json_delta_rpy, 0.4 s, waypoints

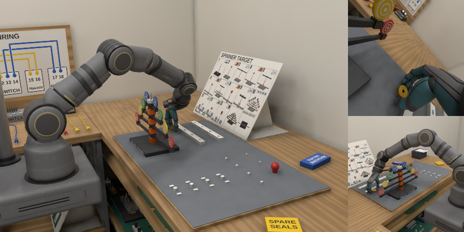R 533 220 24, 0 0 -100, 0 100 0, 34, tips 12 16 104, 20 62 105, 6 63 106. Base. Camera -5 -1045 487, 38 88 -29, 91 -41 -4

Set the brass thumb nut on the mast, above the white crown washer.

{"arm": {"position": {"x": 0.0, "y": 0.0, "z": 0.1}, "grip": 0.24, "thumb": {"thumb_x": 0.6, "thumb_y": 7.4, "thumb_z": 0.0}, "index": {"index_x": 0.0, "index_y": -6.9, "index_z": 0.0}, "middle": {"middle_x": 0.0, "middle_y": -10.2, "middle_z": -1.0}}}
